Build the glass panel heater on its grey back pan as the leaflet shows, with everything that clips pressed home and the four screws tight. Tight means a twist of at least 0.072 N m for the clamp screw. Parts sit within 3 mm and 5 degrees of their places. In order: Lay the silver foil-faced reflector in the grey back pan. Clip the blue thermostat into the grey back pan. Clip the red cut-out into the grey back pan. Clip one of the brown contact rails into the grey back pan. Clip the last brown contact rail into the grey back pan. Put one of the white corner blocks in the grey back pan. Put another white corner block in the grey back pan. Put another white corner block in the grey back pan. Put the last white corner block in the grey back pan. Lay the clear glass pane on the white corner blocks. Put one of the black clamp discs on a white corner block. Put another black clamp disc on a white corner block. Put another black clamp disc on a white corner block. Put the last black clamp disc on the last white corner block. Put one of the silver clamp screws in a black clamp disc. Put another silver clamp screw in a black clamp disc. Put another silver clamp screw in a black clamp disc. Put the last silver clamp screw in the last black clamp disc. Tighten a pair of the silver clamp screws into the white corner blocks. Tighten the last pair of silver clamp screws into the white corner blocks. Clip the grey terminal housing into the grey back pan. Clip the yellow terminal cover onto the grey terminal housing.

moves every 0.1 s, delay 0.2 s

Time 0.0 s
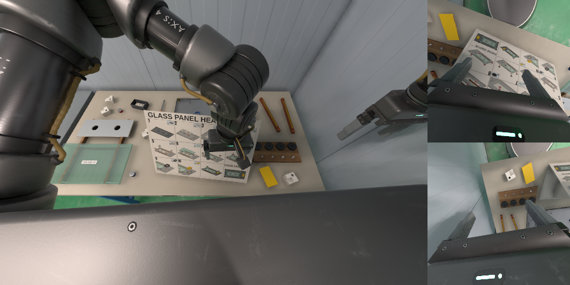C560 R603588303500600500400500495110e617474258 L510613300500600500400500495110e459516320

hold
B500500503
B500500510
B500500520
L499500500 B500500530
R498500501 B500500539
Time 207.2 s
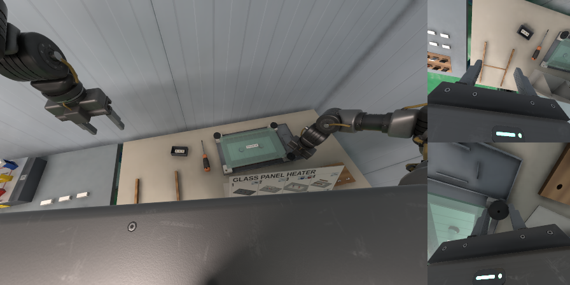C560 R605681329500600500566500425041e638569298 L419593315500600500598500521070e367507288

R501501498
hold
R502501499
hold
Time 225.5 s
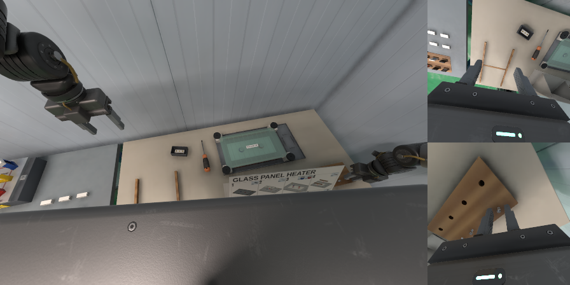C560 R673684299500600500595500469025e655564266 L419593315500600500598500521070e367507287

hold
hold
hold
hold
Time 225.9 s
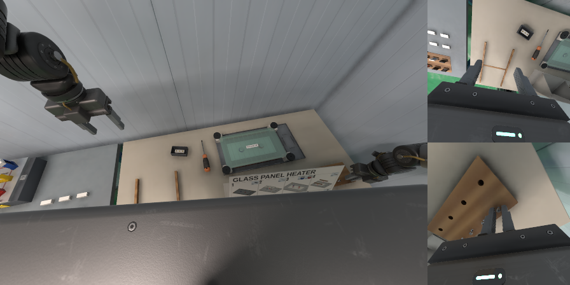C560 R673684298500600500595500468008e655564266 L419593315500600500598500521070e367507287

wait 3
R500497500
R500493500
R499485501
R496479501
R491474503
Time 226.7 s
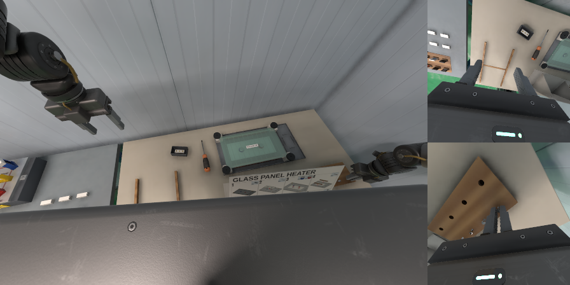C560 R673683298500600500595500468008e655562264 L419593315500600500598500521070e367507287

R483473505
R472478511
R461486515
R450494519
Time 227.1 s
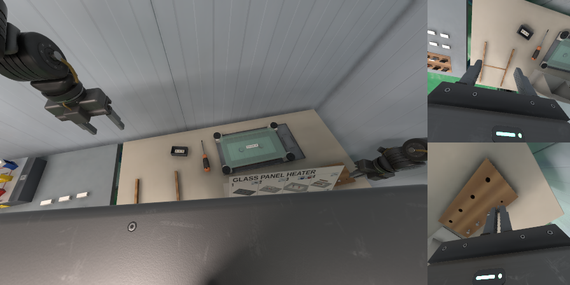C560 R668673300500600500595500468008e657558259 L419593315500600500598500521070e367507288

R445498521
R442500522
R441500522
R441500522e488506537
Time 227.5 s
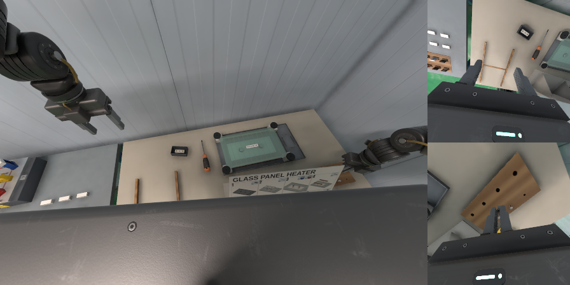C560 R650671307501600500595500468007e656559264 L419593315500600500598500521070e367507287

R441500522
R441500523
R441500522
R441500522
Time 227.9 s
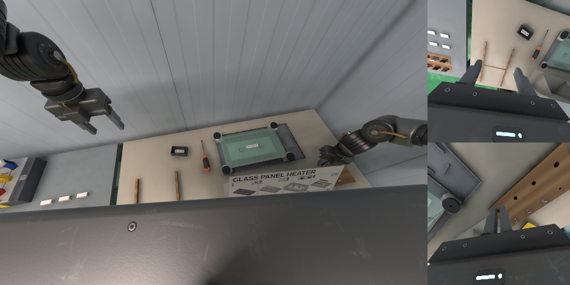C560 R628670316500600500595500468007e651561279 L419593315500600500598500521070e367506287

R440500522
R441500521e468506547
R441500521e464506547
R442499522
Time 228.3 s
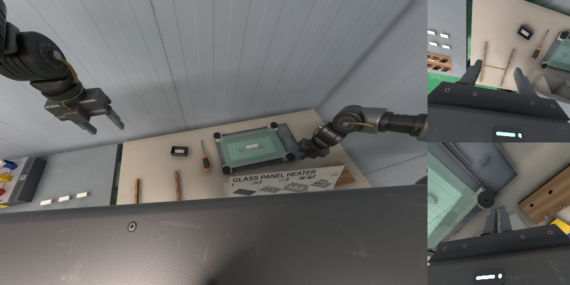C560 R605670325500600500595500468007e641565296 L419593315500600500598500521070e367506287

R442500522
R441499523
R441500522
R441500522
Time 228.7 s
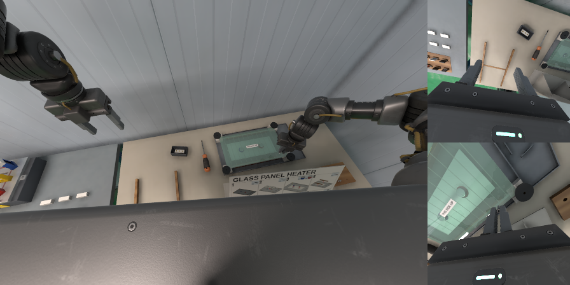C560 R583670334500600500595500468007e626567312 L419593315500600500598500521070e367506287

R441500522
R441500522
R441499522e444503526
R441500521e442502523
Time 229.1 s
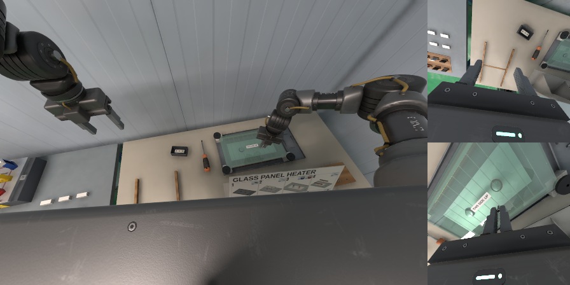C560 R561670343500600500595500468007e607571324 L419593315500600500598500521070e367506287

R441499522
R442500522
R442499522500500500500
R444500520
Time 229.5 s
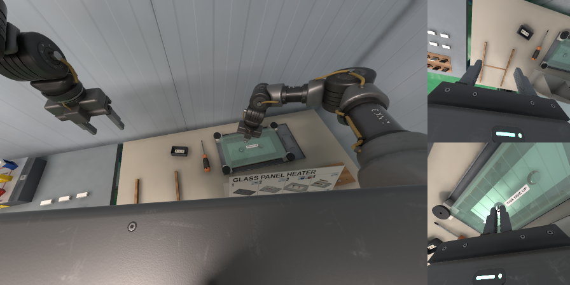C560 R538671351500600500595500468007e584572333 L419593315500600500598500521070e367507287

R446500520
R454500517
R461500515
R471502511
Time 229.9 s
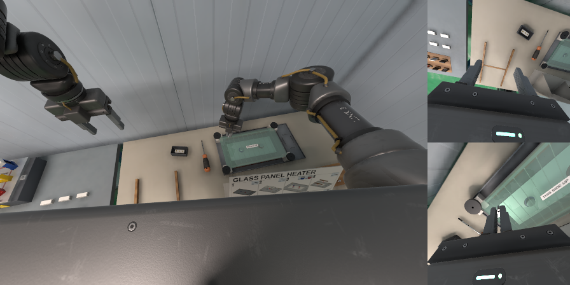C560 R517671359500600499595499468007e562573334 L419593315500600500598500521070e367506287

R480504508
R489505504
R495504502
hold
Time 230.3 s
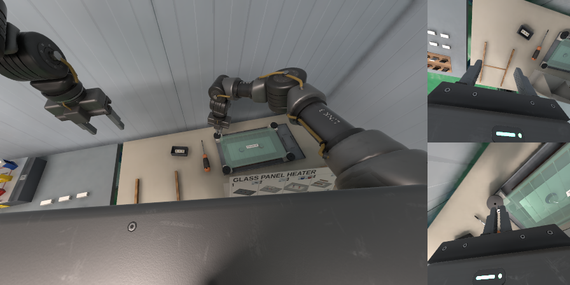C560 R507672364501600499595499468007e550575333 L419593315500600500598500521070e367507287

R500501500
hold
hold
hold
R500502500
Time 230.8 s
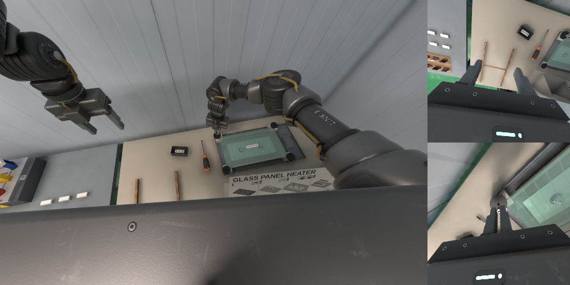C560 R506673364500600500595499468007e550575333 L419593315500600500598500521070e367507287

R500505500
R500507500
R500507500
R500506500
R500504500
